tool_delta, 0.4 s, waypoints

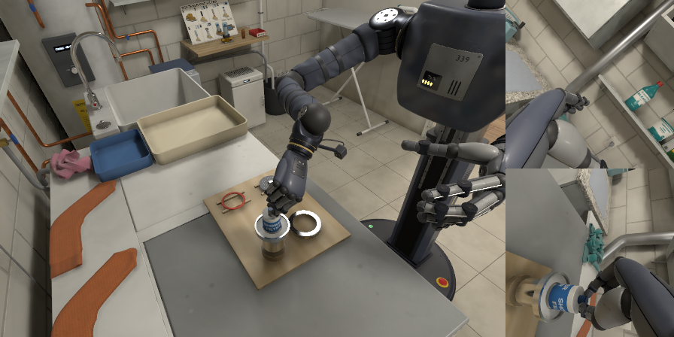R 6 503 460, -62 79 -2, 3 -1 -100, 2, tips 15 35 124, 16 58 125, 7 45 62, -10 42 56, -22 42 51. L 203 267 298, -98 2 19, 19 4 98, 96, tips 15 12 123, 21 -106 124, 4 -106 125, -13 -107 122, -28 -104 102. Base. Camera 684, -5 64 77, 100 8 0

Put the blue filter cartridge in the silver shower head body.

R522500527500500500498t501513496i502488496m500500501r500500500l501499501 L500500500 B500500500
